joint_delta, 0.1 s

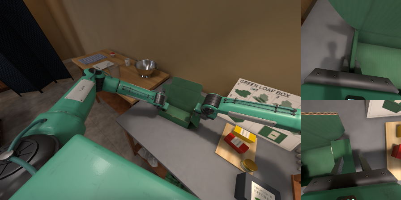R joints 91 30 -109 103 64 -71 91, 620 -114 101, 35 -6 -93, -17 -99 0, 50. L joints 82 36 -111 99 43 -54 76, 665 158 23, 53 -6 -85, -14 -99 -2, 9. Torso joints 712. Base. Head 24 45. Camera 128 34 646, 64 29 -71, 41 -91 0

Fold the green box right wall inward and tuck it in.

R500473483517421492572518 L487494496498458494525498 T501 B500500500
